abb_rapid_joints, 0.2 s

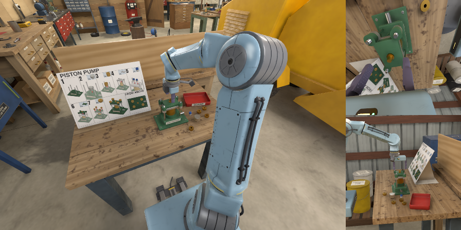R joints 40 20 44 101 -37 77 -103, 510 -48 172, 0 -1 -100, -100 0 0, 70. Torso joints 381. Base. Camera 16 153 573, 67 -28 -69, -38 -92 0
MoveAbsJ [40.0,19.7,44.1,100.9,-37.2,77.2,-102.9], vmax, fine, tool0;
g_MoveTo 70.0;
Set_torso [380.7];
Set_base [0.0,0.0,0.0];

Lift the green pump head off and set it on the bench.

MoveAbsJ [40.7,21.9,45.3,104.2,-38.1,72.0,-98.7], vmax, fine, tool0;
Set_base [0.2,0.0,0.0];
